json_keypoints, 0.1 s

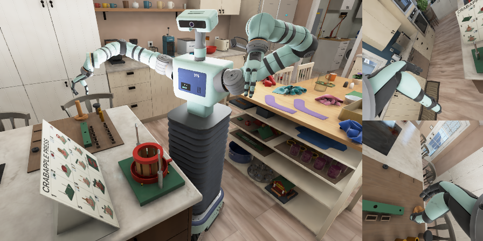R 472 -469 240, 1 1 -100, 62 -78 0, 44, tips 12 11 105, 18 68 105, 4 68 105. L 311 390 423, 0 0 -100, -91 -42 0, 81, tips 13 10 103, 18 -89 104, 3 -90 105. Base. Camera 924 603 644, -68 -54 -49, -63 78 1
{"right": {"points": [471.6, -470.0, 359.7, 452.4, -443.5, 239.9, 492.2, -493.8, 239.6], "thumb": [12.4, 11.1, 104.7], "index": [18.1, 67.8, 105.2], "middle": [3.6, 67.7, 105.3]}, "left": {"points": [311.6, 390.5, 543.1, 265.8, 369.1, 423.2, 357.2, 411.1, 423.0], "thumb": [12.7, 10.3, 103.3], "index": [17.8, -89.0, 104.3], "middle": [3.4, -89.5, 105.2]}, "base": [0.0, 0.0, 0.000]}

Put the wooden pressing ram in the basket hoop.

{"right": {"points": [462.8, -522.5, 349.5, 446.6, -494.6, 229.6, 479.7, -549.6, 229.5], "thumb": [12.2, 10.9, 104.7], "index": [18.1, 68.0, 105.2], "middle": [3.6, 67.3, 105.3]}, "left": {"points": [311.6, 390.4, 542.7, 265.8, 369.1, 422.8, 357.2, 411.1, 422.6]}, "base": [0.0, -0.2, 0.001]}
